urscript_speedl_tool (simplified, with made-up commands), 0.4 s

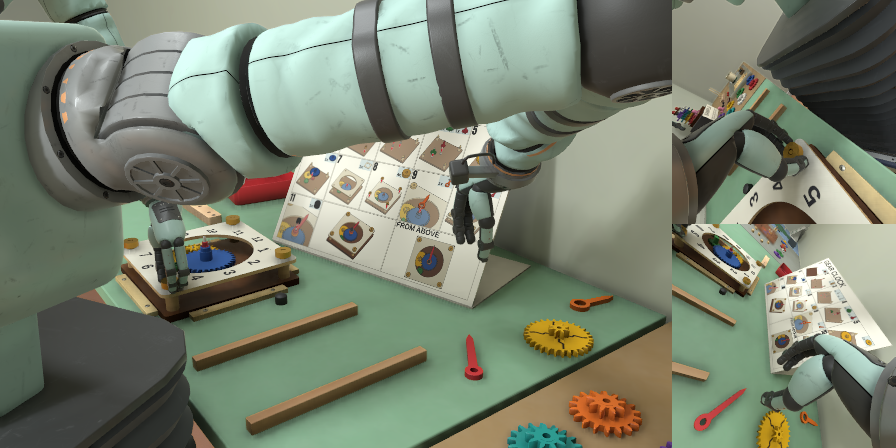R 164 310 738, 0 100 0, -19 0 98, 42, tips 13 12 105, 20 66 105, 6 66 106. L -245 404 848, 1 100 -1, -50 1 87, 21, tips 22 -21 104, 19 -58 106, 4 -51 104. Base. Camera 461, -1 36 93, 100 2 0

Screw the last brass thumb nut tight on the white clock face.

right: speedl(in_tool([0.000, 0.000, 0.000, 0.00, 0.00, 0.00]), a=5)
right: rq_move(123)
right: set_thumb([0.000, 0.000, 0.000])
right: set_index([0.000, 0.000, 0.000])
right: set_middle([0.000, 0.000, 0.000])
left: speedl(in_tool([0.004, 0.045, -0.066, 0.00, 0.00, -0.08]), a=5)
left: rq_move(122)
left: set_thumb([-0.016, 0.017, 0.002])
left: set_index([0.001, -0.015, 0.000])
left: set_middle([0.001, -0.025, 0.000])
set_base([0.000, 0.000, 0.000])
